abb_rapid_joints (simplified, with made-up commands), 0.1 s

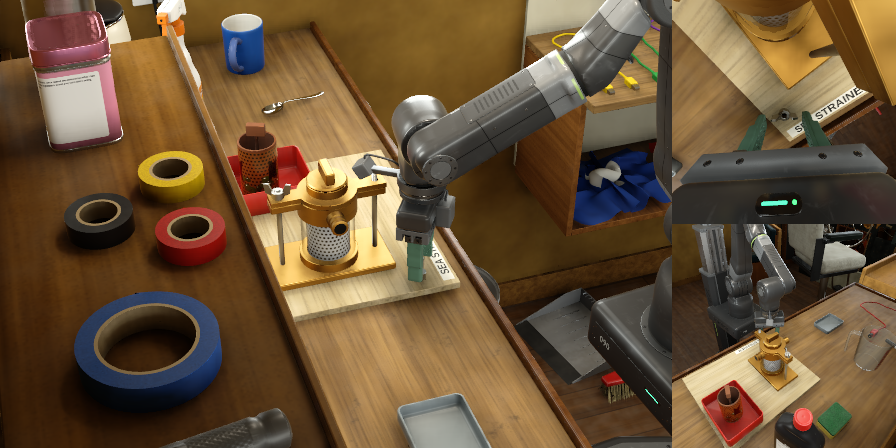R joints 13 24 95 0 60 26, 455 -157 944, 0 0 -100, -63 -78 0, 51. Torso joints 396. Base. Camera 1020 999 1959, -28 -75 -59, -93 37 -3
MoveAbsJ [12.7,24.2,95.4,-0.3,60.4,26.5], v10, fine, tool0;
g_MoveTo 51.0;
Set_torso [395.7];
Set_base [0.0,0.0,0.0];

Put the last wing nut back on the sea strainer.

MoveAbsJ [12.7,25.2,96.2,-0.2,58.5,26.8], v100, fine, tool0;
Set_base [0.0,0.2,0.0];
